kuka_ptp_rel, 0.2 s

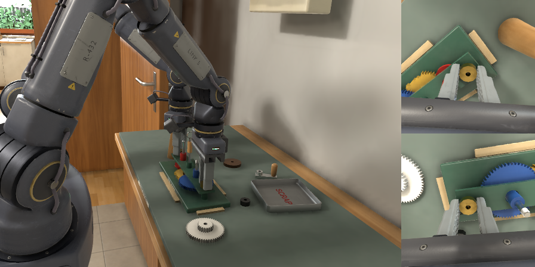R joints -39 37 -28 105 -4 46 26, 438 -96 954, 1 0 -100, 12 99 0, 24. L joints -8 35 9 103 -31 53 -11, 452 121 954, 0 0 -100, 74 67 0, 23. Torso joints 544. Base. Camera 106 -772 1330, 40 86 -32, 91 -40 5

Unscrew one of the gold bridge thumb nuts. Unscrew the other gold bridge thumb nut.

R: PTP_REL {A1 3.76, A2 -0.84, A3 5.31, A4 -0.34, A5 -4.61, A6 0.95, A7 -21.71}
R: GRIP(0.0)
L: PTP_REL {A1 -4.50, A2 -0.28, A3 -5.89, A4 0.01, A5 3.83, A6 -1.21, A7 23.05}
L: GRIP(0.0)
